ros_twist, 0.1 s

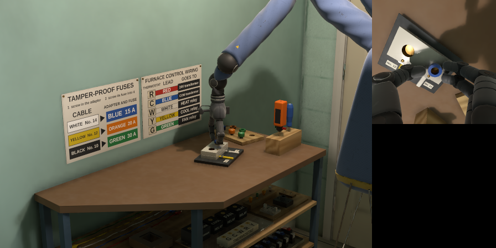R 756 85 58, 0 0 -100, 77 -63 0, 33, tips 0 -29 159, 15 27 160, -15 27 160. Camera -669 1781 808, 66 -69 -29, -73 -69 -1

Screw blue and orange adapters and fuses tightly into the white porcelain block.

twist: {linear: {x: -0.003, y: 0.005, z: 0.000}, angular: {x: 0.00, y: 0.00, z: 0.00}}
gripper: {position: 0.034}
thumb: {thumb_x: 0.000, thumb_y: 0.000, thumb_z: 0.000}
index: {index_x: 0.000, index_y: 0.000, index_z: 0.000}
middle: {middle_x: 0.000, middle_y: 0.000, middle_z: 0.000}
